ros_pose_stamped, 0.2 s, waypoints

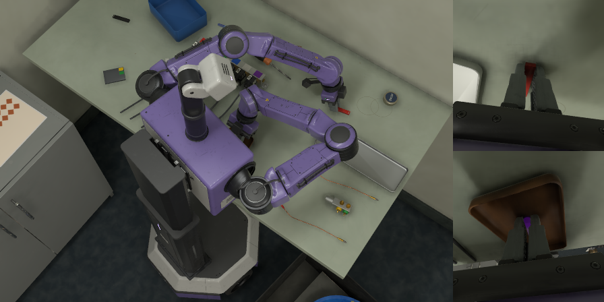R 200 4 21, -43 -8 -90, 18 -98 0, 9. L 572 -119 16, 11 -24 -97, 91 42 0, 14. Base. Camera -335 -621 1714, 26 33 -90, 75 -66 -2
right_pose: {position: {x: 0.2002, y: 0.0036, z: 0.0213}, orientation: {x: 0.970, y: 0.089, z: -0.225, w: 0.019}}
right_gripper: {position: 0.0090}
left_pose: {position: {x: 0.5723, y: -0.1193, z: 0.0162}, orientation: {x: 0.534, y: 0.835, z: -0.071, w: 0.111}}
left_gripper: {position: 0.0136}
base: {forward: 0.0000, left: 0.0000, turn_left: 0.000}

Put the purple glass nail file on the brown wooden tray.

right_pose: {position: {x: 0.2002, y: 0.0036, z: 0.0214}, orientation: {x: 0.970, y: 0.088, z: -0.225, w: 0.019}}
right_gripper: {position: 0.0220}
left_pose: {position: {x: 0.5722, y: -0.1195, z: 0.0162}, orientation: {x: 0.534, y: 0.835, z: -0.071, w: 0.111}}
left_gripper: {position: 0.0093}
